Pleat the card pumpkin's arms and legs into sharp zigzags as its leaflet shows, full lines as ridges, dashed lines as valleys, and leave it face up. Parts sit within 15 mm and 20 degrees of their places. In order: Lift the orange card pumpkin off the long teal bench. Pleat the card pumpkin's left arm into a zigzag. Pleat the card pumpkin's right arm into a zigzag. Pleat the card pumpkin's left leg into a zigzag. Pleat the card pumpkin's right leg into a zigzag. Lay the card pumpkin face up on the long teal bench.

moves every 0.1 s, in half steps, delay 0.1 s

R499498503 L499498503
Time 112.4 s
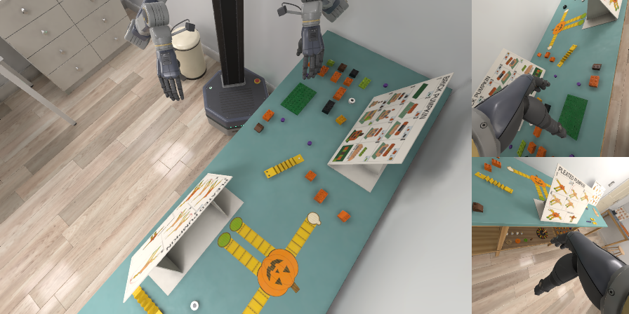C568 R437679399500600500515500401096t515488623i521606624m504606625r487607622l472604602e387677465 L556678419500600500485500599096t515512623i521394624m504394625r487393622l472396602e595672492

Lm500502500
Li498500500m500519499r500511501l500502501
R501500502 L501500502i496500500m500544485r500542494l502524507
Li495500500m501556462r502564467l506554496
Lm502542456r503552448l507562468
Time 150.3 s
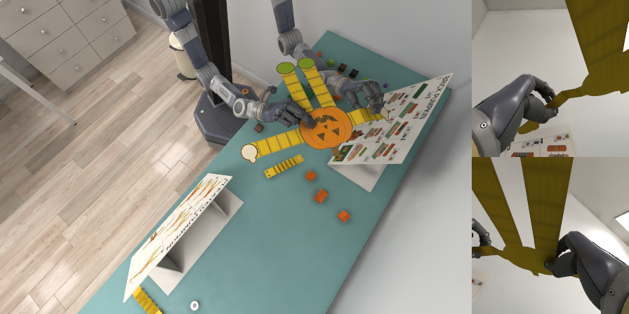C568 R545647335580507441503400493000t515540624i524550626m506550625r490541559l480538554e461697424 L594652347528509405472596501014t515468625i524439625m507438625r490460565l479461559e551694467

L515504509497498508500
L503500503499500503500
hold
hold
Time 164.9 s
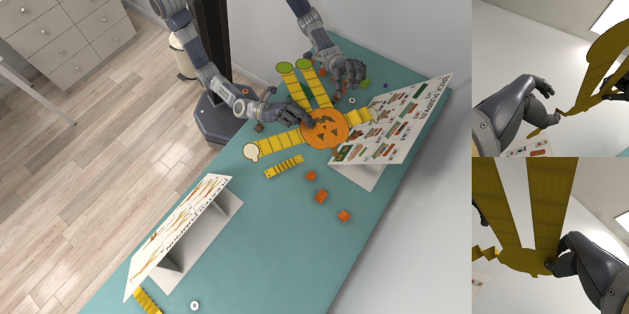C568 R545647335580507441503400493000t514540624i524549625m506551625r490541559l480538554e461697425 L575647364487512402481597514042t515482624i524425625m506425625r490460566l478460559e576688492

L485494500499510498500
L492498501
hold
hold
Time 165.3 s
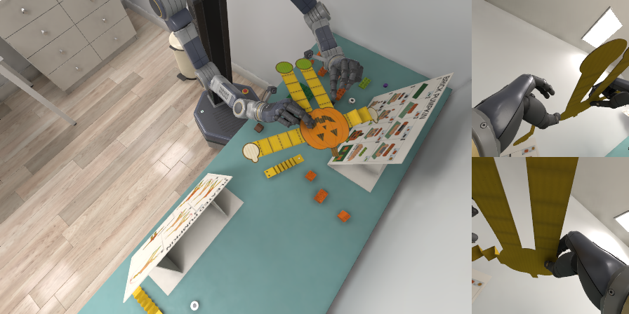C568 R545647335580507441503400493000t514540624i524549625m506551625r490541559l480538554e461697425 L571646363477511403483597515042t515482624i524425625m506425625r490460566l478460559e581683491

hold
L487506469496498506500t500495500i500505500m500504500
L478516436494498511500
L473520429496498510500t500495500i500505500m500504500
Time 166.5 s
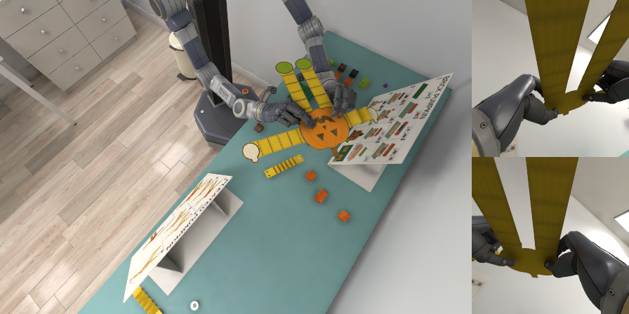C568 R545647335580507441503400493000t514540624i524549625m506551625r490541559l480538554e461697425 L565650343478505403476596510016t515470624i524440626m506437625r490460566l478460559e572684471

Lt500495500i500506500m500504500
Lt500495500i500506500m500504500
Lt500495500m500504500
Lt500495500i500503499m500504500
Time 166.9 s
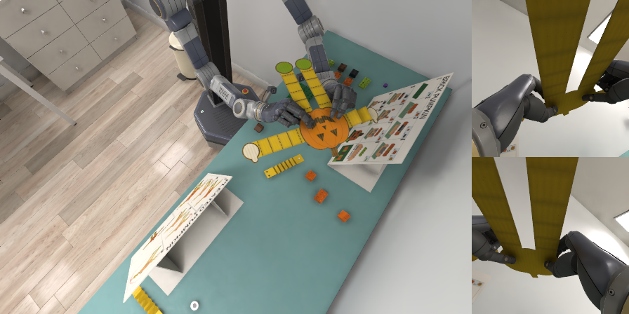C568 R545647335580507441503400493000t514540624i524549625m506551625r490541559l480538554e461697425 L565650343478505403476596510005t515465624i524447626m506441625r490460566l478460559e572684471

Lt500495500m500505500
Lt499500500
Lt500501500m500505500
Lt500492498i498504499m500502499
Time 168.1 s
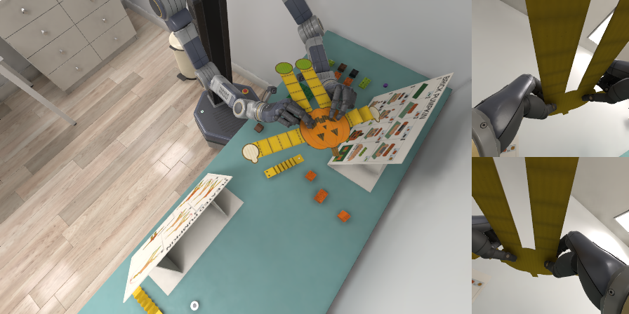C568 R545647335580507441503400493000t515540624i524549625m506551625r490541559l480538554e461697425 L565650343478505403476596510000t515459624i525450626m504448624r490460561l479460555e572684471

Lt504468483r500499497l500499498
hold
hold
Ll502502501
hold
hold
Ll501501501
hold
hold
L499498503
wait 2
R495498504t502516494i497491497m499492496
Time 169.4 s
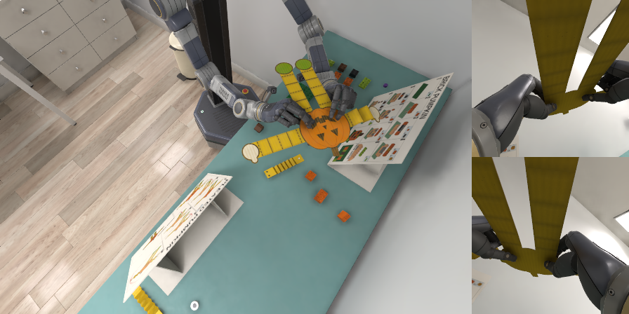C568 R545647335580507441503400493000t515540624i524549625m506551625r490541559l480538554e461697425 L565650343478505403476596510000t515459624i526450626m505448624r491459558l480462554e572684471

R493498505t499500500i500499500m500499500
R490498506t500499500i500501500m500501500
R483496511t500498500i500503500m500503500
R473496518t500498499i500504500m500504499
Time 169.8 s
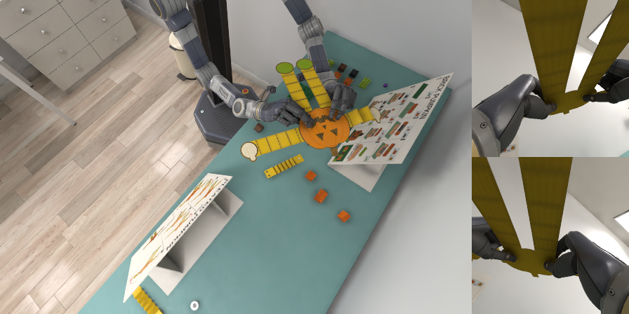C568 R544647336580507441503400493000t514537624i524550626m506552626r490541559l480538554e460697425 L565650343478505403476596510000t515459624i526450626m505448624r491459558l480462554e572684471

R468494526t500493500i500511500m500509500r500500502l500500501e468516511
R459496532t501484500i500517500m500516500r500500504l500500502
R453496533500502500500t501481500i500519500m500518500l500501504
R454494526500504500500t500487500i500516500m500515500r500500504 L495496504501496497500
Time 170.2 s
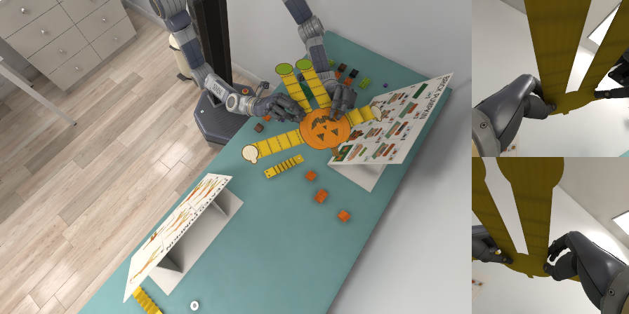C568 R537646341580507440503400493015t515530624i524560626m506561625r491540561l479538555e454701428 L565650343478505403476596510000t515459624i526450625m505448624r491459558l480462554e572684471

R459494515500504500500l500501503 L495494504501492493500
R465496499500508500500t500498500 L493492503501490491500
R469498489501512502500r500500502 L493490503501488491500
R475498482501514502500l500500501 L491490504501488491500
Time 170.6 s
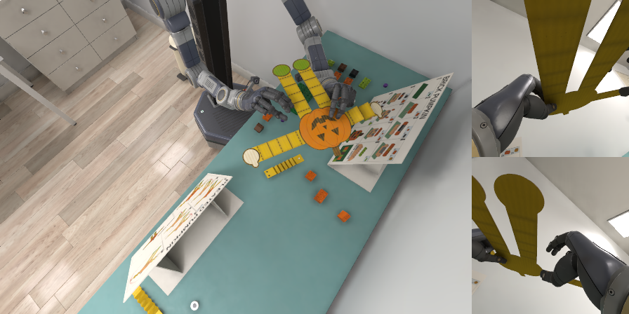C568 R529645344578507438503400493043t515518624i524576626m506575625r491540565l479539558e448703432 L565649344482506402479597510000t515459624i526450625m505448624r491459558l480462554e570685472

R477498477501516502500 L492490506502488490500
R482498477502518504500 L492492506502488490500
R482498477500518504500 L493492505501488491500
R484498476500518504500 L493492503501488491500
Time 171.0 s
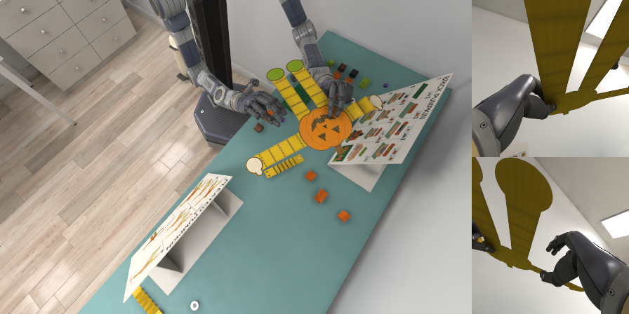C568 R524645339570509430504400491044t515517624i524576626m506576625r491540566l479539560e449703433 L564648344492509401485598510000t515459624i525450625m505448624r491459558l480462554e566689472

R485498480502518506500 L494492502501490491500
R491498489502514504500
R495498498
R498498501
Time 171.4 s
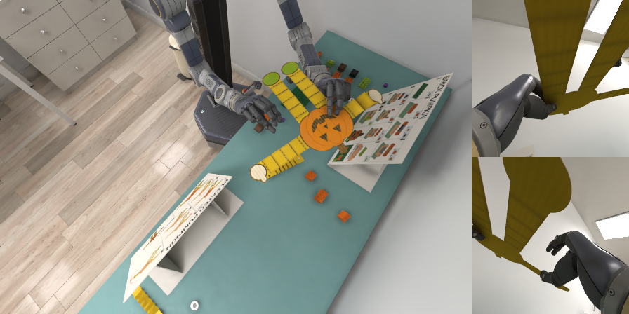C568 R520645333559512420506401490044t515517624i524576626m506576625r491540566l479539560e452703434 L563647344500510400490599510000t515459624i525450625m505448624r491459558l480462554e562691471

hold
hold
R518508475502502499500t500504500i500495500m500496500
R538516450503502497500t500505500m500495500
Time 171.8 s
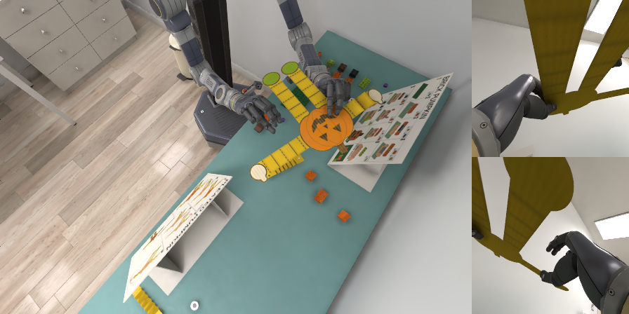C568 R520645333559512420506401490044t515517624i524576626m506576625r491540566l479539560e453703434 L563647344500510400490599510000t515459624i525450625m505448624r491459558l480462554e562691471

R543516447504500494500i500494500e559470475
R537512454t500504500i500494500m500495500
R527506461t500503500i500494500m500495500
R522504469t500503500i500494500m500495500e542472482
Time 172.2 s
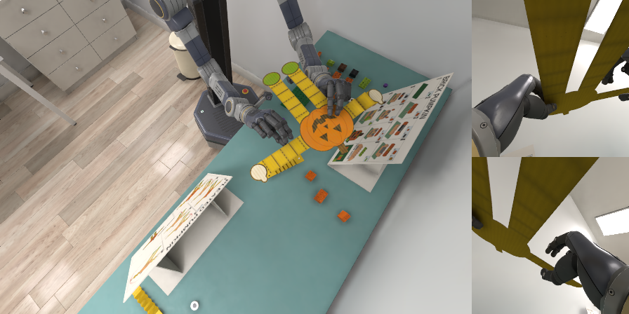C568 R529649322559512420503401488033t515522624i524570626m506571625r491540566l479539560e464697429 L563647344500510400490599510000t515459624i525450625m505448624r491459558l480462554e562691471

R512502482t500504500i500494500m500495500e529482492 L497498503
Ri500494500m500495500
Rt500504500i500494500m500495500
Rt500504500i500494500m500495500
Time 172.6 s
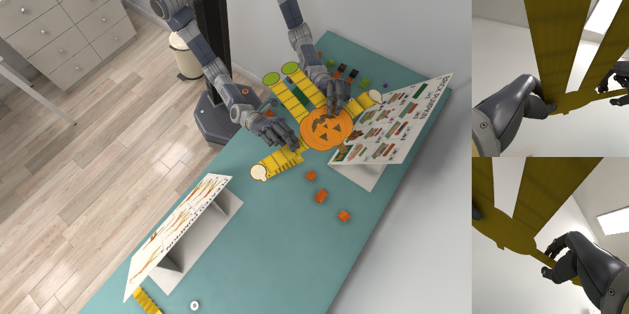C568 R532650318559512420503401488022t515526624i524562626m506564625r491540566l479539560e470694427 L563647344500510400490599510000t515459624i525450625m505448624r491459558l480462554e562691471

Rt500504500i500494500m500495500
Rt500504500i500494500m500495500
Rt500504500i500494499m500495500
Rt500504500m500495500
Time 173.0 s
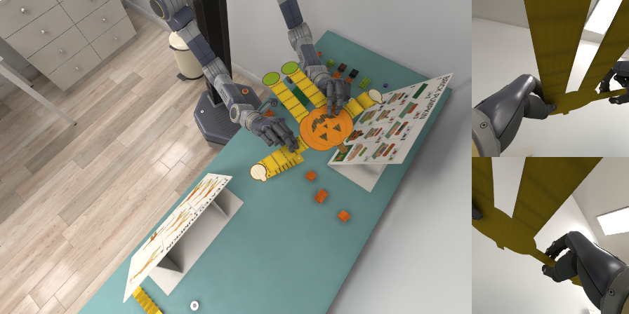C568 R532650318559512420503401488013t515530624i524556626m506559625r491540566l479539560e470694427 L563647344500510400490599510000t515459624i525450625m505448624r491459558l480462554e562691471

Rt500505500m500495500
Rt500505500i500499500m500495500
Rt500505500
Rt500505500
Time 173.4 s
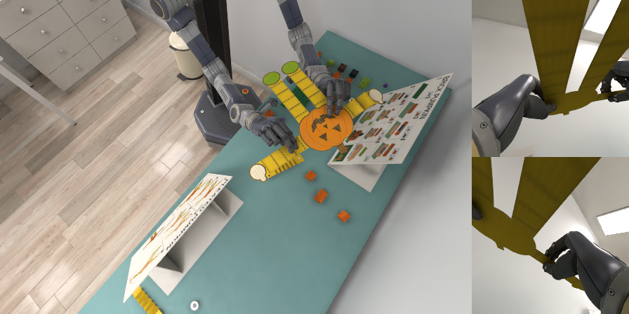C568 R532650318559512420503401488002t515535624i524551625m506553626r491540566l479539560e470694427 L563647344500510400490599510000t515459624i525450625m505448624r491459558l480462554e562691471

R501496502t500501500
R501494502t501513495i498493497m500494496r499500498l500500499
R501492502t502524489i496487494m499488492r499500497l500500497
R502490504t504532484i495484492m499485490l501500497
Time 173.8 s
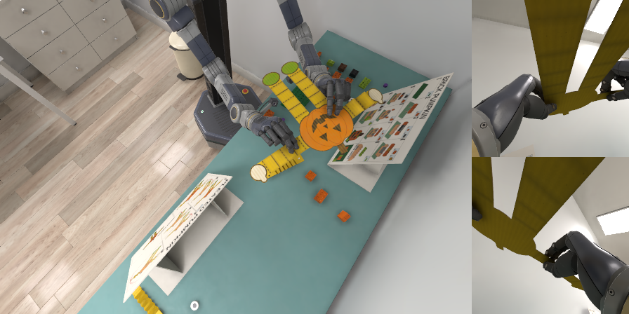C568 R532649318559512420504401488000t515538624i524551625m506550625r490540566l479539560e470694427 L563647344500510400490599510000t515459624i525450625m505448624r491459558l480462554e562691471

Rt503529485m498486492r500500497
R499496503t502525488i496486494m498488493r500500497l501501497
Rt501518492i496490496m499491496
Ri497489495r500500497
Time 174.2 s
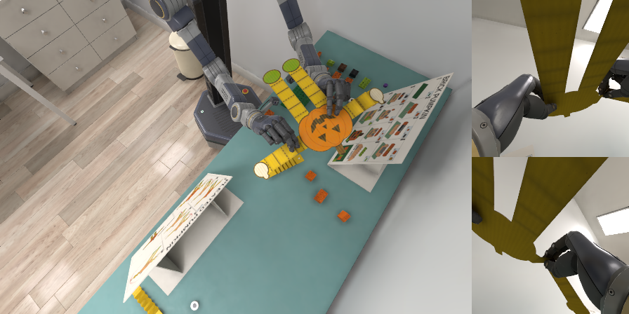C568 R533648318559512420503401488000t516541623i523550625m506548624r490540562l479539556e470693427 L563647344500510400490599510000t515459624i525450625m505448624r491459558l480462554e562691471

Ri499487494m500493496r500501497l500500498
Rt502519492l500500498
Rt501516493i497490495
Rt500507498i498496499m501498499r500499500l501500500
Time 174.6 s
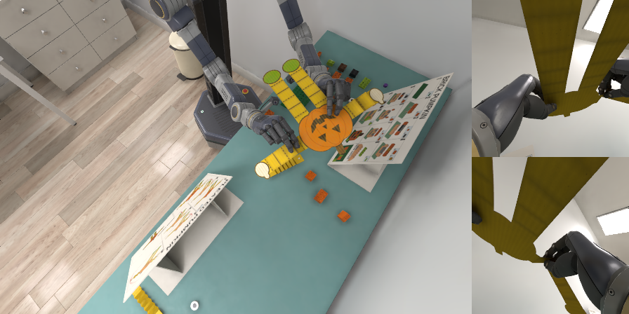C568 R533648318559512420503401488000t516541623i524549625m504546623r490541559l479540553e470693427 L563647344500510400490599510000t515459624i525450625m505448624r491459558l480462554e562691471

Rt499500500i499501500m499500500r500499501l500500501
Rt500498500i500502500m499501500
Rt500498500i500503500m498502500r500500501l500500501
Rt500497500i500504500m499504500
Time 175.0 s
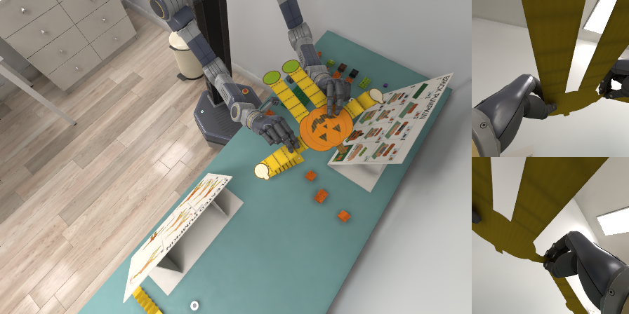C568 R533648318559512420503401488000t516539624i523551625m503547624r490540559l479540553e470693427 L563647344500510400490599510000t515459624i525450625m505448624r491459558l480462554e562691471

Rt499493500i500509500m499511501r500500502l501500502
Rt499493500m501511501l501499504
Rm503509501r500500502
Rr500500502l500499503
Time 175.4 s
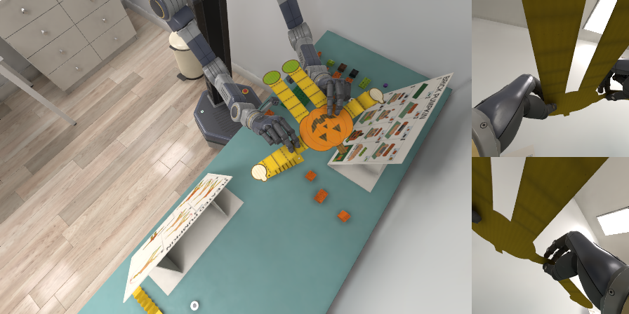C568 R533648318559512420504401488010t515533624i523559625m502557625r490540561l479540556e470693427 L563647344500510400490599510000t515459624i525450625m505448624r491459558l480462554e562691471

R496498502t500501500r500500502
R484504494504502494500m502501500r500500502l500500502
R470510484509502485500r500500502
R464512480511502480500r500500502
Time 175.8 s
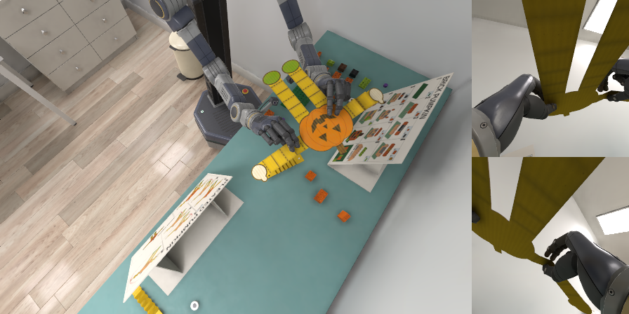C568 R531649317558512420502401486015t515531624i523561625m505561625r490540564l479539559e470693427 L563647344500510400490599510000t515459624i525450625m505448624r491459558l480462554e562691471

R461514479513502479500r500500502
R464512482512502482500
R464512482511504485500i501500500
R476508488508502488500
